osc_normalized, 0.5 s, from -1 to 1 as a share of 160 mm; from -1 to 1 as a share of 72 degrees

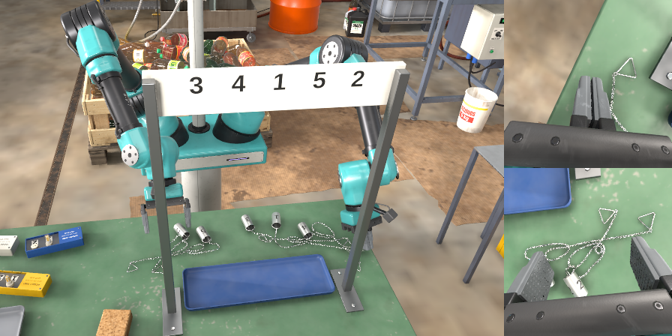R 660 -171 89, 57 2 -82, 3 -100 0, 94. L 768 344 31, 48 13 -87, 25 -97 -1, 1. Camera 1525 -183 910, -78 21 -60, 23 97 4

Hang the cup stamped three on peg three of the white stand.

[0.000, 0.001, 0.000, 0.000, 0.000, 0.000, -1.00, 0.033, 0.021, -0.072, 0.001, -0.001, -0.154, 0.67]
